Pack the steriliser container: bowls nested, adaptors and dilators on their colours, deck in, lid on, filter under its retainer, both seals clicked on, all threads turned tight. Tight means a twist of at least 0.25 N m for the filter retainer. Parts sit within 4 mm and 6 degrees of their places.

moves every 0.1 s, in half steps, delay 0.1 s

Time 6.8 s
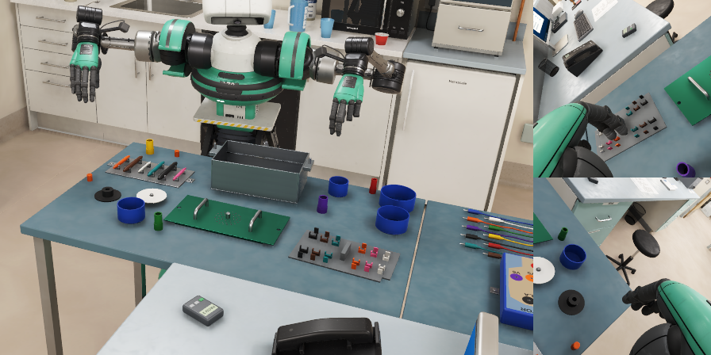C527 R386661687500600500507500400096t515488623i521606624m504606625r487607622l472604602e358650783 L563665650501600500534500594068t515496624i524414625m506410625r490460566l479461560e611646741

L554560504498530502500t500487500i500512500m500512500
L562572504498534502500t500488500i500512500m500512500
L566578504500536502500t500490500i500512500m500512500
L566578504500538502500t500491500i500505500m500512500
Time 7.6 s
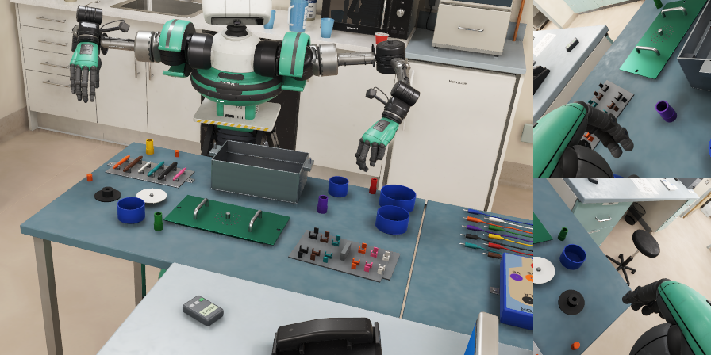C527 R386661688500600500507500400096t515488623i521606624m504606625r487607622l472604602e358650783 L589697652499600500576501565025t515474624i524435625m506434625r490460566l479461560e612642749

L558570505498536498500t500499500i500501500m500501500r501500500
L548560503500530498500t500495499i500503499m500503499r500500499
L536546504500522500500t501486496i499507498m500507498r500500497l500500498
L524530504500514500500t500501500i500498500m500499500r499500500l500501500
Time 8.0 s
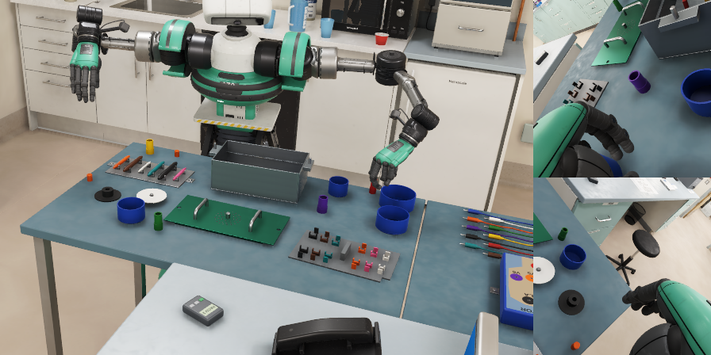C527 R386661687500600500507500400096t515488623i521606624m504606625r487607622l472604602e358650783 L600710653499600500588501547011t515466623i523439624m506439624r490460565l479461559e612649743

Lr500500501l500500501
L502502500500502498500
hold
Lt500501501
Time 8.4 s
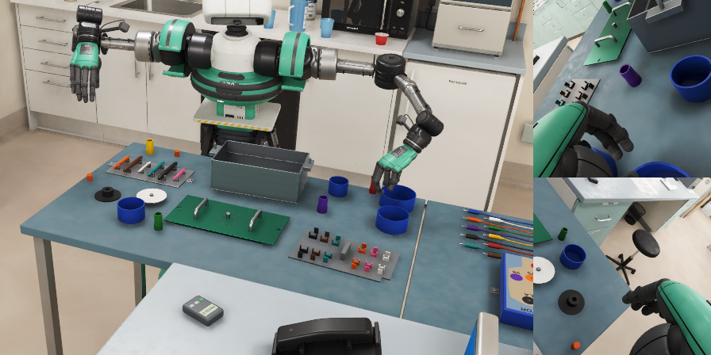C527 R386661688500600500507500400096t515488623i521606624m504606625r487607622l472604602e358650783 L601712654500600500590500544021t515471624i524435625m506435625r490460566l479461560e611650742

L500504500t500496501i500503501m500503501
L502516502
L501526504500500498500t500494500i500505500m500505500
L504528503t500494500i500507500m500506500
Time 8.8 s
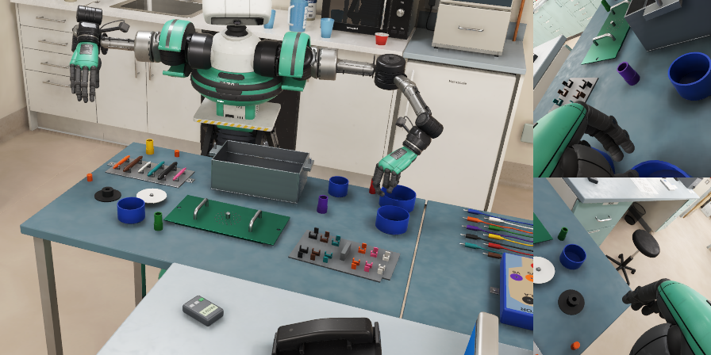C527 R386661687500600500507500400096t515488623i521606624m504606625r487607622l472604602e358650783 L602715654500600500590500545013t515467625i524438626m506439626r490460566l479461560e611650742

L502522502t500495500i500506500m500505500
L500510502498498500500t500495500i500506500m500505500
Lt500495500i500507500m500506500
L500498502500500500500t500495500m500505500
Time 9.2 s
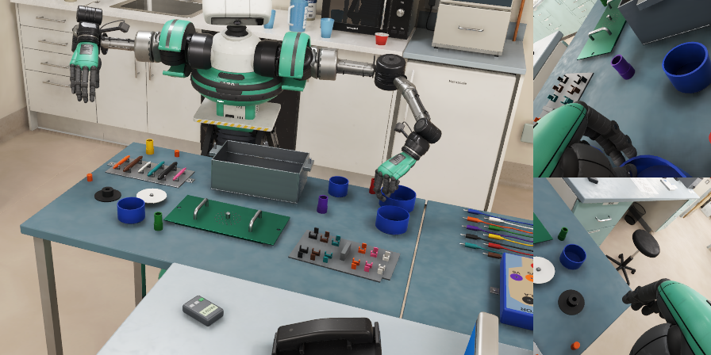C527 R386661687500600500507500400096t515488623i521606624m504606625r487607622l472604602e358650783 L602718654501600500589500545000t515461625i524446626m506446626r490460566l479461560e611650742

L500500500t500495499i499504499m500502499
Lt501489496i498505497m500504497r500500498l500500498
Lt501483493i498508496m500507496r500500497l501500497
Lt502482493i498509496m500508496r500500497
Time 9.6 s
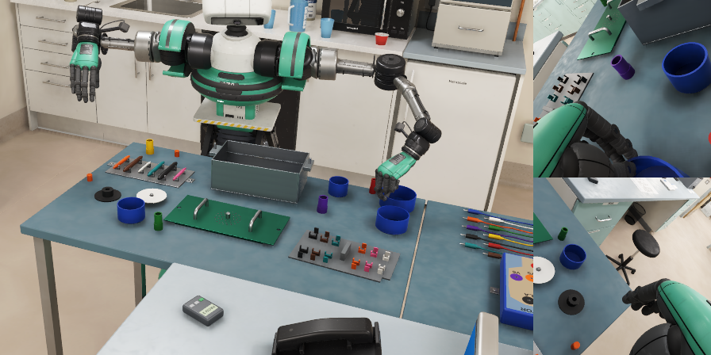C527 R386661687500600500507500400096t515488623i521606624m504606625r487607622l472604602e358650783 L602718654501600500589499545000t515458624i524448626m506447625r490460564l479461558e611651742

L500490502r500500497l501499497
L500470502t502484493m499508496r500500497
L493450503r500500497l500500498
L477432507500504500500r500500497l500500498
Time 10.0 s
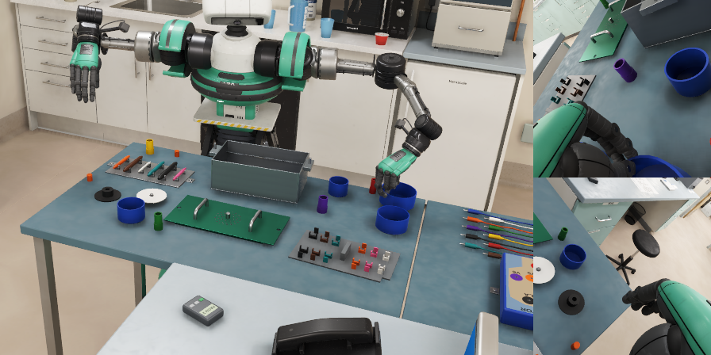C527 R386661687500600500507500400096t515488623i521606624m504606625r487607622l472604602e358650783 L601712654501600500589500545000t515458624i524448626m507447625r490460561l479460555e612649743

L456428511500508500500
L432440518500510500500r500499497l500499498
L415454523500512500500
L407458524500514500500
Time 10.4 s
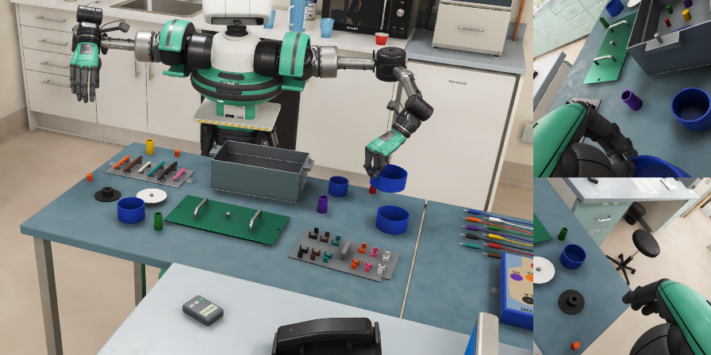C527 R386661688500600500507500400096t515488623i521606624m504606625r487607622l472604602e358650783 L588699658501600499592499538000t515458624i524448625m507448625r490459557l478459553e612644747

L405460524500514500500r500499499l500499498
L407462524502514500500
L407460524502512502500
L407460524500514502500r499499499
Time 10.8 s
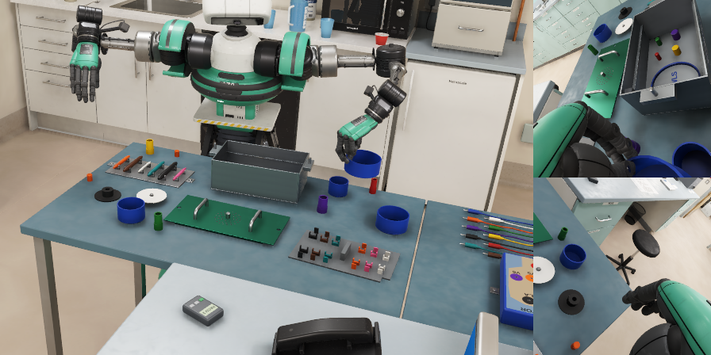C527 R386661687500600500507500400096t515488623i521606624m504606625r487607622l472604602e358651783 L568691663501600500596499529000t515458624i524448625m507448625r490458556l478458551e612643747

L407460526500514500500
L405462526500514500500
L405462524500514502500
L407462524502514502500
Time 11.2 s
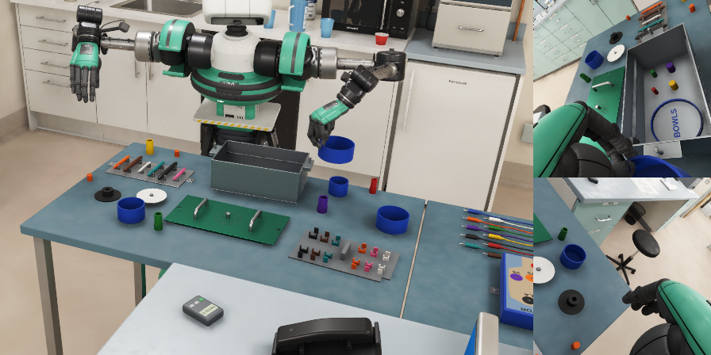C527 R386661688500600500507500400096t515488623i521606624m504606625r487607622l472604602e358650783 L547683668500600499598500518000t515458624i524448625m507448625r490458556l478458551e611648742

L408460522502512500500
L408460522500512500500
L405466524500514500500
L405476524500514500500e459534427
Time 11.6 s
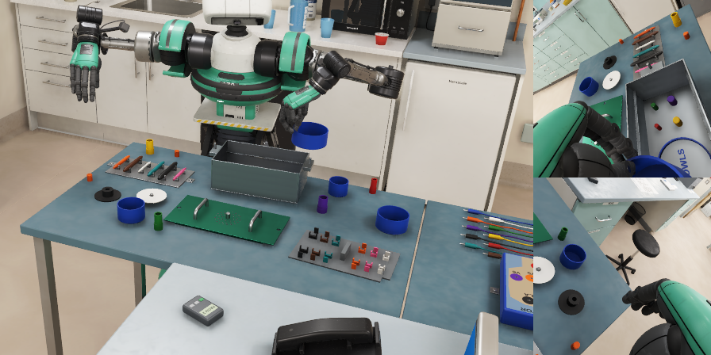C527 R386661687500600500507500400096t515488623i521606624m504606625r487607622l472604602e358650783 L527674673500600500600500509000t515458624i524448625m507448625r490458556l478458551e605659726

L416498521500512500500
L441536515500508502500
L466570509500506502500
L489584504
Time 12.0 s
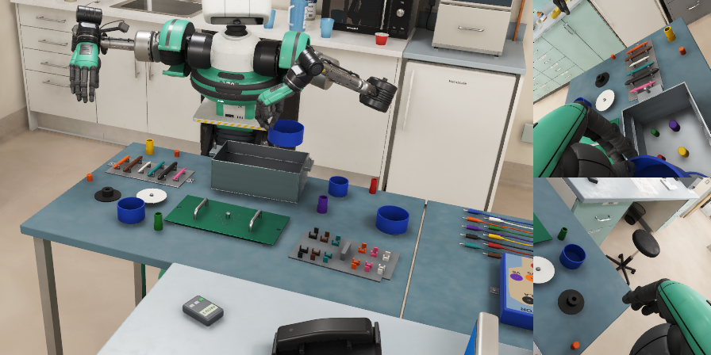C527 R386661687500600500507500400096t515488623i521606624m504606625r487607622l472604602e358650783 L513681677500600500600500502000t515458624i524448625m507448625r490458556l478458551e600664719

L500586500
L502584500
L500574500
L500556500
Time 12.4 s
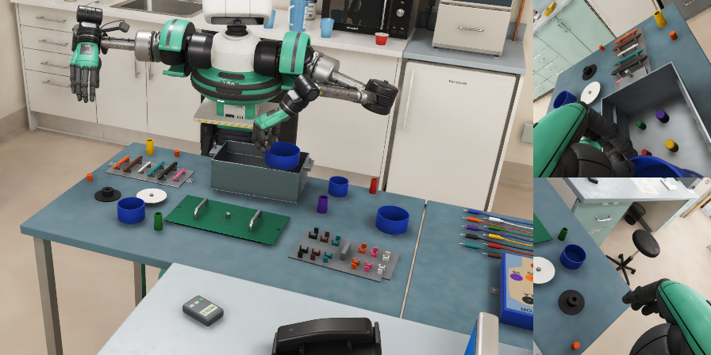C527 R386661688500600500507500400096t515488623i521606624m504606625r487607622l472604602e358650783 L513698677500600500600500501000t515458624i524448625m507448625r490458556l478458551e603666724

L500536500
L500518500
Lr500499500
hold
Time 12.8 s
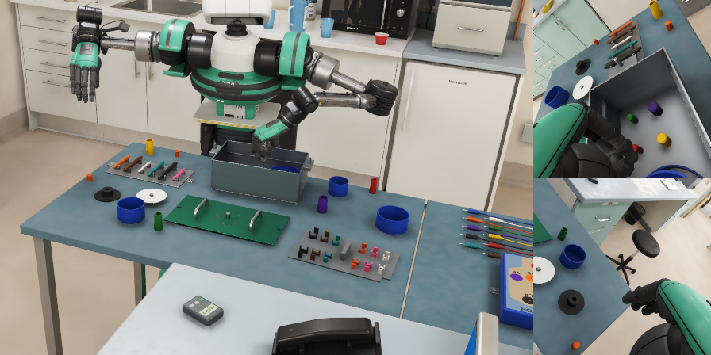C527 R386661688500600500507500400096t515488623i521606624m504606625r487607622l472604602e358650783 L513704677500600499600500501000t515455623i524449625m506450624r490458556l478458551e603667725

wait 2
L502508502501502496500
L504518503501506492500t501492496i498504498m499502498r500500501l500500501
L503526505500508488500t500504500i500496500m500494500r500500504l501502505
L503530505500508488500t499514501i501489500m500487501r500501506l501503506
